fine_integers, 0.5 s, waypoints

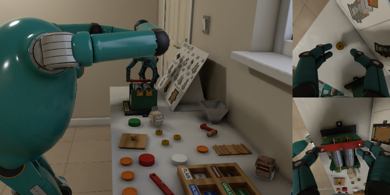R 478 35 951, 0 -1 -100, 90 -43 0, 103, tips 0 -65 144, 12 63 145, -12 48 147. L 621 231 871, 0 0 -100, 41 -91 0, 45, tips 0 32 145, 12 -31 147, -12 -30 147. Base. Camera -103 -1102 1284, 45 84 -32, 89 -46 2
47763,3469,95087,26524,16657,-180,10301,0,-6460,14437,1151,6320,14513,-1152,4783,14696,62134,23057,87130,-30679,-6578,-24,4479,0,3157,14510,1151,-3052,14652,-1152,-3013,14666,0,0,0

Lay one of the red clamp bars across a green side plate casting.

47650,3665,94965,26512,16647,-165,8801,0,-5360,14637,1151,4720,14713,-1151,4683,14696,62139,23065,87124,-30679,-6579,-21,4475,0,3168,14507,1152,-3091,14645,-1151,-3011,14659,-1,-3,0
